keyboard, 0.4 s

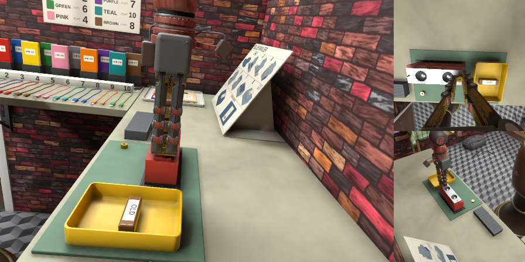R -34 187 438, 0 100 1, 11 1 -99, 14. Camera 286, 4 35 94, 99 -12 0

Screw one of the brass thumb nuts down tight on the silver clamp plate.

> f1 e1 z10
